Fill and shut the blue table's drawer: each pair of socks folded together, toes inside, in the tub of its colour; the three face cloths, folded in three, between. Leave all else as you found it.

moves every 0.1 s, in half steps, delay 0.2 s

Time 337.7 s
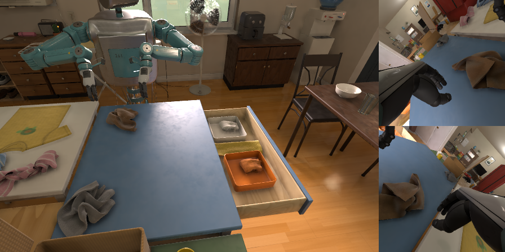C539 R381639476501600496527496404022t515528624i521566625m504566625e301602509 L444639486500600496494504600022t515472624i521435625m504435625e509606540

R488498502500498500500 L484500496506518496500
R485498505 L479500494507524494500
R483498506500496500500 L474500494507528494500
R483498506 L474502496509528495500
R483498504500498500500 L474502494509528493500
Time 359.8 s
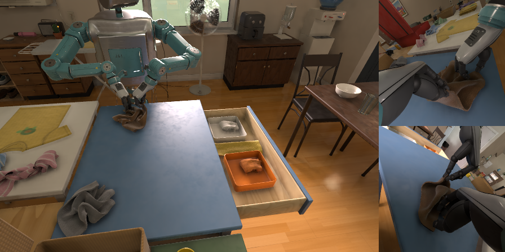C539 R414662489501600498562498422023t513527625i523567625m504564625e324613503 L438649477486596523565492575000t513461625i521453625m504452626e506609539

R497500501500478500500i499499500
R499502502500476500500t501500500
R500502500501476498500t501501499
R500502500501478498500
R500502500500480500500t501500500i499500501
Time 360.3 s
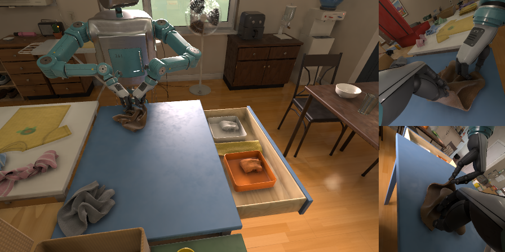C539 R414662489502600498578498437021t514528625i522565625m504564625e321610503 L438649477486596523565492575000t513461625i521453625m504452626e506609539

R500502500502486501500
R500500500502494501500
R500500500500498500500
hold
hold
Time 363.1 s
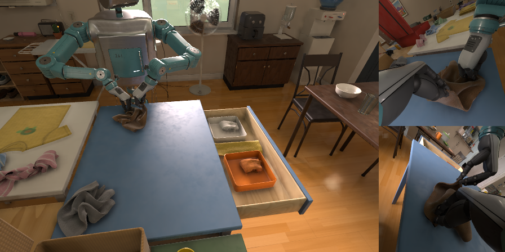C539 R414667489502600499586497450001t515536625i522553626m504552626e319610503 L438649477486596523565492575000t513461625i521453625m504452626e506609539

Rt502525491i498484493m500494496
Rt504537482i497475487m501490493
Rt505540478i496473485m501488493
hold
hold
Ri496472485
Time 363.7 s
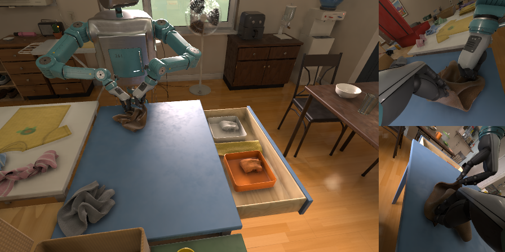C539 R414667489502600499586497450000t516538624i522552626m506550625e319610503 L438649477486596523565492575000t513461625i521453625m504452626e506609539

hold
hold
Rt506539479
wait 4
R496498498503502499500 L502496501501496503500
R491490496503508497500 L504492500500492504500
R485472490505514493500 L506484500499486508500
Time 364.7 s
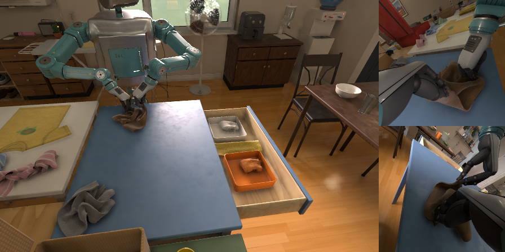C539 R414667489502600499586497450000t515539624i522552626m503548624e319610503 L438649477486596523565492575000t513461625i521453625m504452626e506609539

R480456485508520490500e473480502 L510476502500480511500
R479450483511522489500 L510472502499478513500
R478450480511524489500 L510472502499478513500
R478452480511522489500 L510470502499478513500e522490520
R479450478508522490500 L510468502499478513500
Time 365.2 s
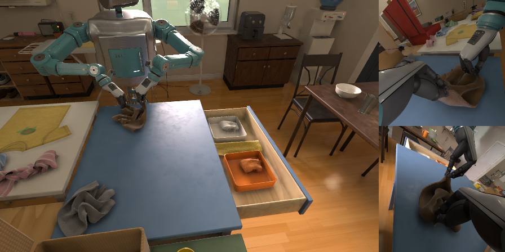C539 R409657486510599505577495436000t515539624i522552626m503548624e313607504 L440643477474595519553497585000t513461625i521453625m504452626e510609543

R480448475506520491500 L509468499500480511500
R482450471502520494500 L510468497499482508500
R480450468500518494500 L510464491497482507500m502515491
R481448466500518494500 L512462487497480507500
R482448465500518494500t506538479 L513462484497480507500
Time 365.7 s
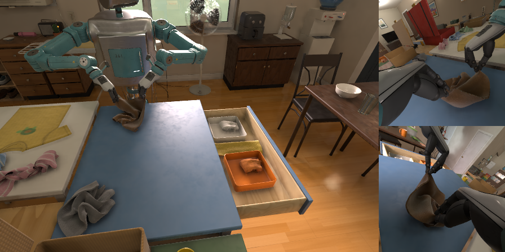C539 R404644480519598507563493422000t514540624i522552626m503548624e307602506 L442635477462592513537502593000t513461625i521453625m504451626e515606547

R483450461500518496500m502489494e494472498 L511462483499482508500
R484450459500518496500 L510462480499482508500
R483450461500520496500 L511460479497482507500
R485450464502520494500 L511460479498482506500
R489450463500518494500 L510460480498482506500
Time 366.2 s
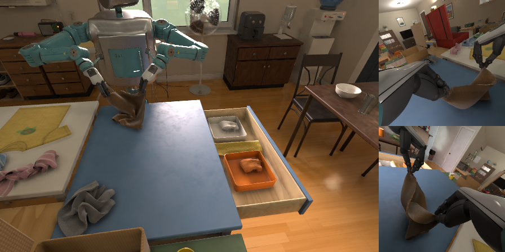C539 R400630469525597504549491413000t514540624i522551626m503548624e305596506 L445624472454589504520506598000t512461625i521453624m504451626e517604548

R492452467500516496500 L508462481498482506500
R491454468499516497500 L506464481497484503500
R492454471497514501500 L503462482496486500500
R493454474497512503500 L503462482497488497500
R495456474497510503500e512470492 L505462483498490495500
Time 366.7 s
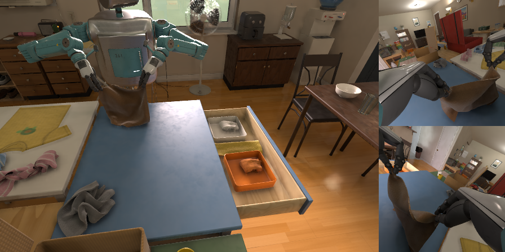C539 R397617460529596499534489406000t514540624i522551626m503549624e305591504 L447614466451587494504509599000t512461625i521453624m504451626e516600546

R495456474499510502500 L503464482498490495500e492474484
R493456474498510504500 L503464482497488497500
R495456474497510503500i496472485 L503462482497488497500
R497460475497510503500 L503464482500490496500
R498460478497510503500 L504464480498490495500
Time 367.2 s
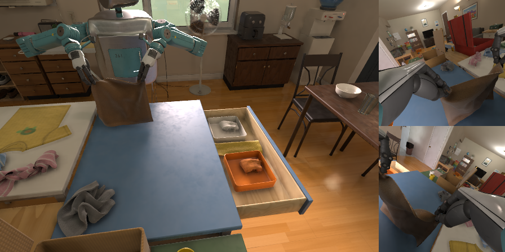C539 R395605453526596495525488404000t514540624i522551626m503549624e309583502 L448604461455588487494512599000t512461625i521453624m504451626e514595542

R498458478497510503500 L504464480498490495500
R499460480497510503500 L503466482497490497500
R500472485497508501500 L502474486499492497500
R500482489 L501484492499494497500
R500492496500502500500 L500492496
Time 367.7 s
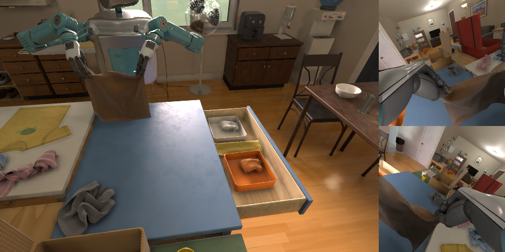C539 R395594447523597490517486402000t514540624i522551626m503548624e314577500 L449594456459589482486514598000t512460625i521453624m504451626e510589537

hold
hold
hold
hold
hold
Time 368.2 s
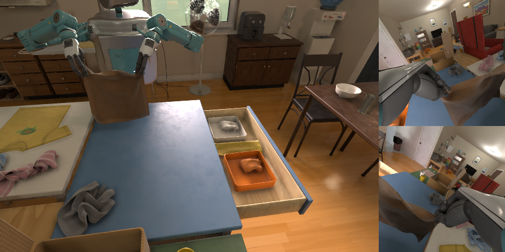C539 R395593446523597490516486402000t514540624i522551626m503548624e316576500 L449593455461590481484514598000t512460625i521453624m504451626e509587536

hold
hold
hold
hold
hold
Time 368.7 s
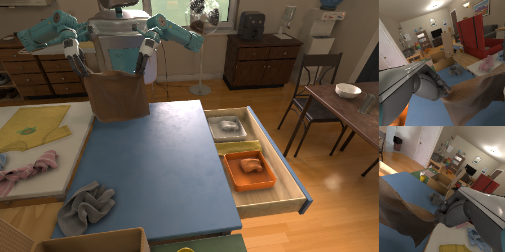C539 R395593446523597490516486402000t514540624i522551626m503548624e316576500 L449593455460590481484514598000t512460625i521453624m504451626e509587536

hold
hold
hold
hold
hold
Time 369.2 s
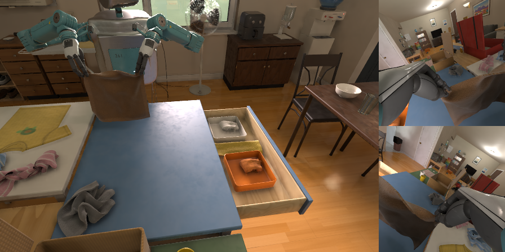C539 R395593446523597490516486402000t514540624i522551626m503548624e316576500 L449593455460590481484514598000t512460625i521453624m504451626e509587536

hold
hold
hold
hold
hold
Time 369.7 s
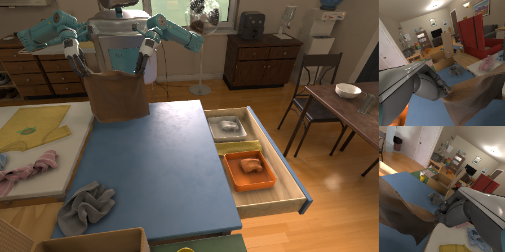C539 R395593446523597490516486402000t514540624i522551626m503548624e316576500 L449593455460590481484514598000t512460625i521453624m504451626e509587536

hold
hold
B500502500
B501507500
B503514500
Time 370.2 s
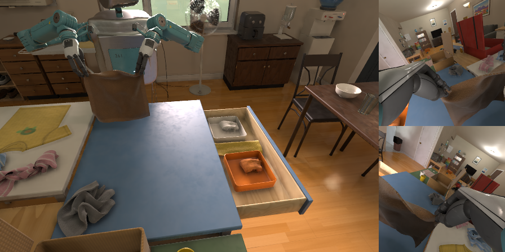C539 R395593446523597490516486402000t514540624i522551626m503548624e316576500 L449593455461590481484514598000t512460625i521453624m504451626e509587536

B505522500
B506529500
B507535500
B509541500
B510547500
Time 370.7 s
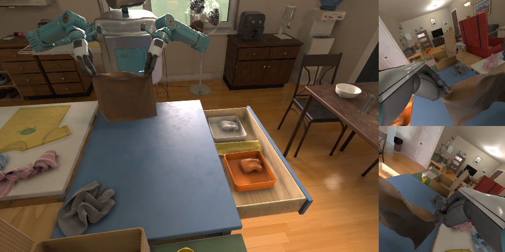C539 R406593446523597490516486402000t514540624i522551626m503548624e325576500 L460593454461590481484514598000t512460625i521453624m504451626e518587536

B511553501
B511557501
B512560500
B513563500
B514566500
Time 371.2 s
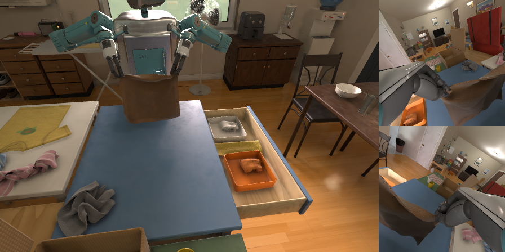C539 R436593445523597490516486402000t514540624i522551626m503548624e353576499 L490593454461590481484514598000t512460625i521453624m504451626e546587535

B514567500
B514568501
B514568501
B514567500
B513565500
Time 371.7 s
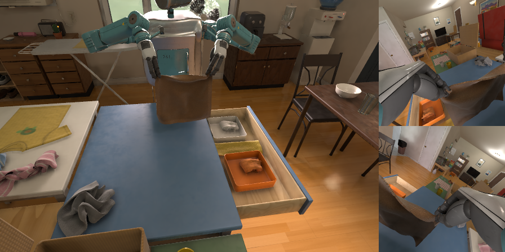C539 R474593444523597490516486402000t514540624i522551626m503548624e391576498 L528593453461590480484514598000t512460625i521453624m504451626e584587534

B513563500
B512560500
B511555501
B510551501
B510546500
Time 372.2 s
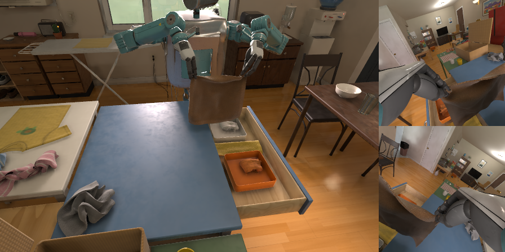C539 R511593443523597490516486402000t514540624i522551626m503548624e428576497 L565593452460590480484514598000t512460625i521453624m504451626e621587533

B509540500
B507533500
L497500501 B505527500
B504520500
B503513500
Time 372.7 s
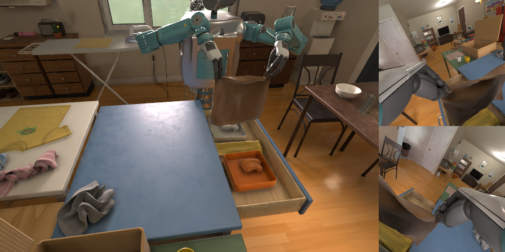C539 R534593443523597490516486402000t514540624i522551626m503548624e453576496 L588593451460590480484514598000t512460625i521453624m504451626e646587533

B501506500
hold
hold
hold
hold
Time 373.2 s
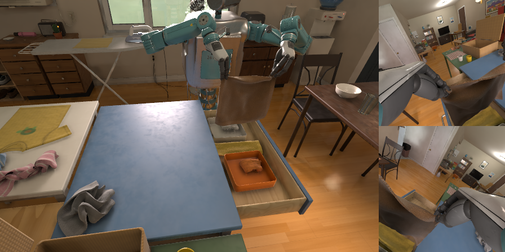C539 R539593443523597490516486402000t514540624i522551626m503548624e459576496 L593593452461590480484514598000t512460625i521453624m504451626e653587533

hold
hold
hold
hold
hold
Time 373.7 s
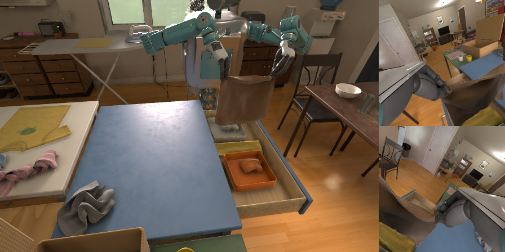C539 R539593443523597490516486402000t514540624i522551626m503548624e459576496 L593593452461590480484514598000t512460625i521453624m504451626e653587533

hold
hold
hold
hold
hold
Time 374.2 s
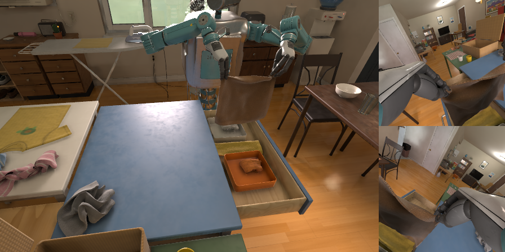C539 R539593443523597490516486402000t514540624i522551626m503548624e459576496 L593593452461590480484514598000t512460625i521453624m504451626e653587533

hold
R500502500 L500502500499500497500
R499506502497500501500 L500504500
R498510504495502502500 L499510502497498492500
R498514504492502503500 L500514504496498490500
R498514504492502503500 L500514504496498488500
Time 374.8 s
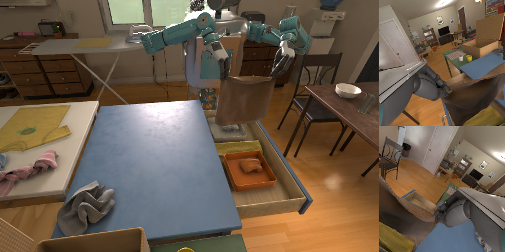C539 R539593443523597489516485402000t514540624i522551626m503548624e459576496 L593593452462590480484515598000t512460625i521453624m504451626e653587533

R500516504492502503500 L500514504496496488500
R498516504494502504500 L498514504494496487500
R498516506494502504500 L501516503494498487500
R498514506492502503500 L501516503494498487500
R500516504492502503500 L498514504494498487500
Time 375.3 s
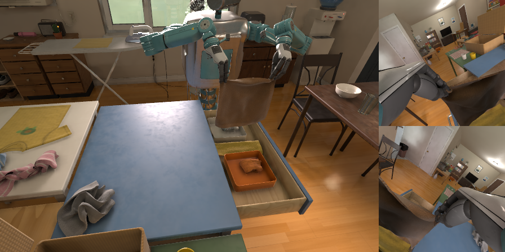C539 R538597444519597483515480403000t514540624i522551626m503548624e458578497 L593597453472593475484521596000t512460625i521453624m504451626e653588533

R498516504491502505500 L498516504496498488500
R498516504492502503500 L500516504496498488500
R498516504492502503500 L500516504494498487500
R498516506492502503500 L501514503494498487500
R498512504494502504500 L499512502497498490500
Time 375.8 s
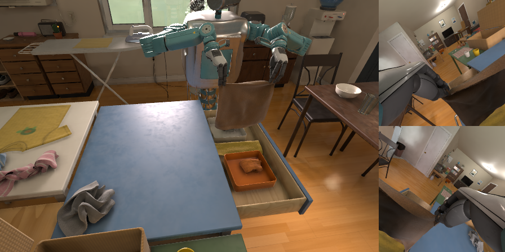C539 R538602445516596475514473405000t514540624i522551626m503549624e457580497 L594602453483594471485527595000t512460625i521453624m504451626e653589533

R499506502 L500508500499498493500
R500502500
hold
hold
hold
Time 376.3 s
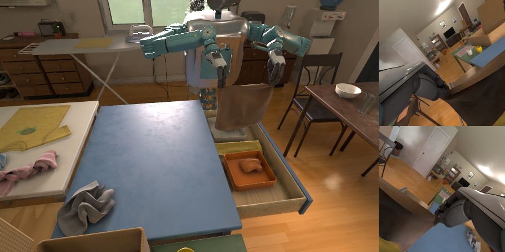C539 R538604445513595471514469406000t514540624i522551626m503549624e457582497 L594604453491594468486531594000t512460625i521453624m504451626e652590533

hold
hold
hold
hold
hold
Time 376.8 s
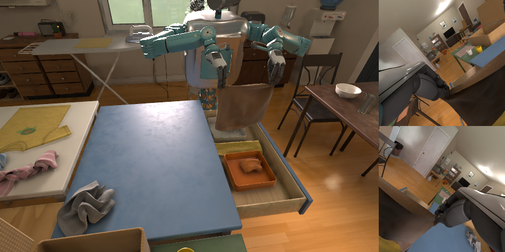C539 R538604445513595471514470406000t514540624i522551626m503549624e457582497 L594604453491594468486531594000t512460625i521453624m504451626e652590533

hold
hold
hold
hold
hold
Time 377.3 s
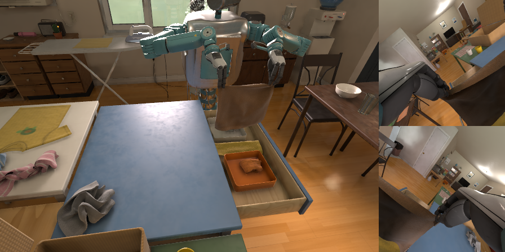C539 R538604445513595471514469406000t514540624i522551626m503549624e457582497 L594604453491594468486531594000t512460625i521453624m504451626e652590533

hold
hold
hold
hold
hold
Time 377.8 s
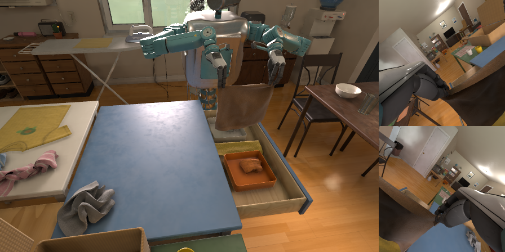C539 R538604445513595471514469406000t514540624i522551626m503549624e457582497 L594604453491594468486531594000t512460625i521453624m504451626e652590533

R498506499 L500506500
R497512501 L499512502503500499500
R497522501502500501500 L497522501
R497530501504500502500 L497530501503500497500
R496536500504500502500 L497536501503500497500
R496536500504500502500e497508501 L497536501505498498500
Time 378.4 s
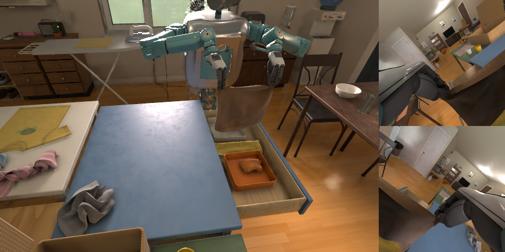C539 R537607445513595472514470406000t514540624i522551626m503549624e457583497 L594607454491595469486530594000t512460625i521453624m504451626e652591533

R497534501503502503500 L497534501
R497532501503502503500 L497532501503500497500e498504499
R499534502504500502500 L499532502503500497500
R497534501504500500500 L501532503504498500500
R498534504 L501534503504498500500
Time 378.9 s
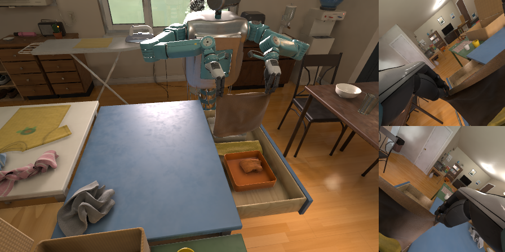C539 R537616446511596475514473405000t514540624i522551626m503549624e456586497 L593616454493596472486527595000t512460625i521453624m504451626e651594532

R498532504504500502500 L501534503
R498532504 L500534504503500499500
R498532504504500502500 L500534504505500498500
R498530504 L499530502
R499526502503500499500 L499526502504500500500
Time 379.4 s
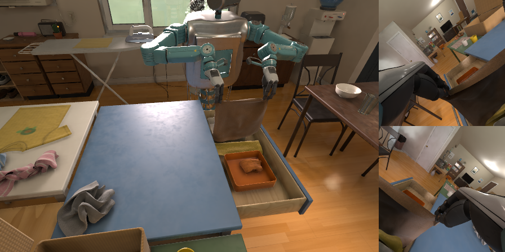C539 R536625447510597478514477404000t514540624i522551626m503549624e456590497 L593625455494597475486524596000t512460625i521453624m504451626e651598533

R500524500504500500500 L501522503
R499520497 L501518498503500499500
R500516494502500501500 L503516493503500499500
R500514489502500501500 L502516490
R501514487502500501500 L503514488502500501500
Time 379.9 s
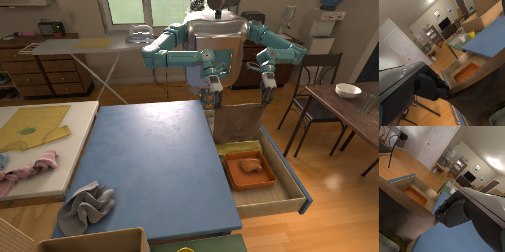C539 R536632447510598481514480403000t514540624i522551626m503549624e456594498 L593632455494597478486521597000t512460625i521453624m504451626e650601533

R501514487502500501500e505498498 L503514488503500499500
R502514486504500502500 L502514486503500499500
R502514486 L502516486504500500500
R503516486503500499500 L504516484
R502516484504500500500 L504516484503500499500
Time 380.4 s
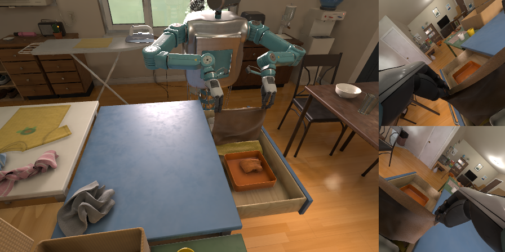C539 R537636444509598483514482403000t514540624i522551626m503549624e458594497 L593636452494598481486518597000t512460625i521453624m504451626e649602532

R502514484 L502516484503500499500
R501514481502500501500 L503516482504500500500
R501516481502500501500 L503516482
R503516482504500502500 L503514482502498501500e490496492
R504516480 L504516480503498499500
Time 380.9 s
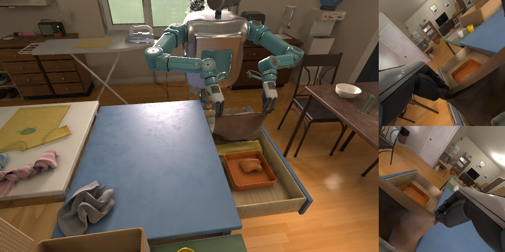C539 R537640440509599486514485402000t514540624i522551626m503549624e460596497 L594640448494599484486515598000t512460625i521453624m504451626e646603531

R502516479502500501500 L505516478503500499500
R503518477503500499500 L505518478
R503518477504502500500 L505518478503500499500
R503518476 L505516478504500500500
R503518476502500501500 L503516476
